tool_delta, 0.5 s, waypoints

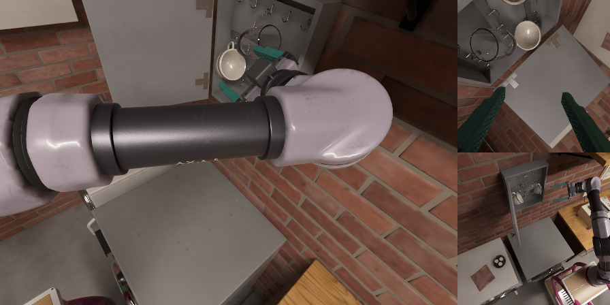R 47 199 406, -32 25 91, -64 66 -41, 80. Camera 903, 8 72 69, 99 -11 0

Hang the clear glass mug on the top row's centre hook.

done
